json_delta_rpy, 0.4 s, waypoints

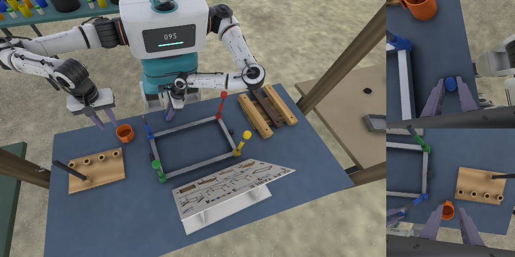R 373 -300 248, 0 0 -100, 4 -100 0, 38. L 227 -63 18, 2 -35 -94, -100 -4 0, 29. Base. Camera 806 -91 854, -48 15 -86, 25 97 3

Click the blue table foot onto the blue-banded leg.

{"right": {"position": {"x": 0.2, "y": 0.3, "z": -0.1}}, "left": {"position": {"x": 0.2, "y": -0.7, "z": 14.7}, "grip": 0.00}, "base": {"forward": -0.1, "left": 0.0, "turn_left": 0.0}}
